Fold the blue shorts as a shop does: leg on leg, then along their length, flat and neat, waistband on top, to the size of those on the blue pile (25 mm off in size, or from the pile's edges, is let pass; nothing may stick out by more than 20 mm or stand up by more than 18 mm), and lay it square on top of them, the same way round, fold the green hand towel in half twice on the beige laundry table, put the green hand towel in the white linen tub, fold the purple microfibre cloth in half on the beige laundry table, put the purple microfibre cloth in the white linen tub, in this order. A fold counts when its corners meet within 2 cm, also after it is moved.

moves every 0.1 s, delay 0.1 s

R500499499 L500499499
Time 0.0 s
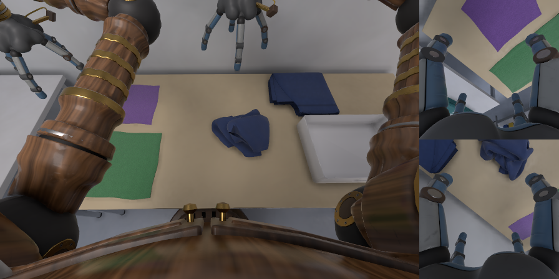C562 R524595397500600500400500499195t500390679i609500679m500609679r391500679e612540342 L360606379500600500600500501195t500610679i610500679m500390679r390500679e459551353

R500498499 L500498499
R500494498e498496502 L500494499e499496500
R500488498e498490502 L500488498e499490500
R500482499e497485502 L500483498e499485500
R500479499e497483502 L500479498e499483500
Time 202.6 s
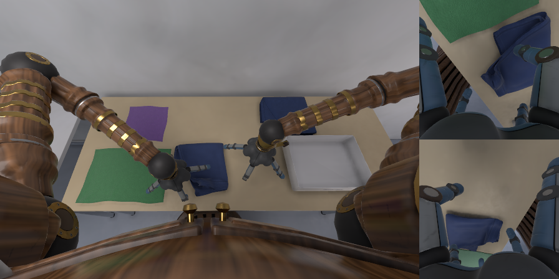C562 R552688319500600499448499414146t500416679i640500662m500582679r354500657e639563324 L466692301503599511465491593143t500582679i644500659m500419679r357500661e383577341

R503497508500497500500t500507500m500495500 L508501498503508500500t500502500i502500498m500502500r497500497
R503497507500497500500t500505500i504500497m500489500r503500503 L508501498504509501500t500498500m500505500
R503498507t500499500i506500495m500498500r500500501 L509501498504509501500t500492500
R503498507501498500500t500501500m500498500 L510502497504509501500i502500498m500513499r497500497
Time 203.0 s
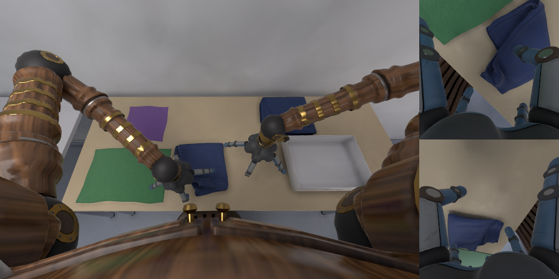C562 R553687323500600499452499412131t500422679i642500661m500573679r355500658e639559324 L470693301505599515477486596134t500579679i643500660m500425679r358500661e390578344

R502499504t500502500r499500499 L506502498503505501500t500501500i503500497m500502500r496500496
R500499500500499500500t500504500 Lt500499499
Rt500504500 L499499499t500498500i505500496r497500497
Rt500510499i498500502m500484498r500500499 Lt500497500
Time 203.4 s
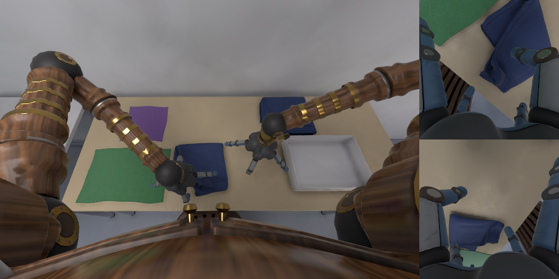C562 R554687324500600499454500411130t500424679i646500658m500574679r356500660e638557324 L472694300505598518484483597125t500574679i642500661m500429679r359500662e395580346

Rt500502500i500500499m500499500r498500498 Li503500497r497500497
Rr495500496 Lr497500497
Ri502500498m500508501r497500497 L499500499r497500497
Ri505500496r497500497
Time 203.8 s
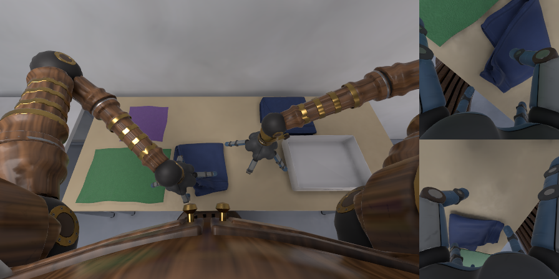C562 R554687324500600499454500411124t500428679i642500661m500571679r356500659e639557324 L472693300505598518484483597124t500572679i646500657m500429679r362500664e396580346

hold
Ri503500497 Lr494500495
hold
hold
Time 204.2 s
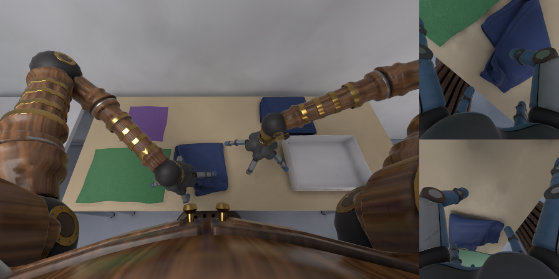C562 R554687324500600499454500411126t500427679i646500657m500573679r354500658e639557324 L472693300505598518483483597124t500572679i646500657m500429679r362500665e395580346

R501499503500499500500t500502500i499500500m500497500 L504502498503505500500t500499500m500502500r493500494
R503498507500497500500t500509499i495500504m500487499r504500503 L510503497505509501500t500493499i497500503m500510499r495500496
R503498508500497500500t500505500i501500500m500495500r499500500 L513504497505509501500t500498500i500500501m500502500r495500495
R504498508500497500500t500507499i499500501m500491499r501500501 L513504498506509501500t500495500m500505500
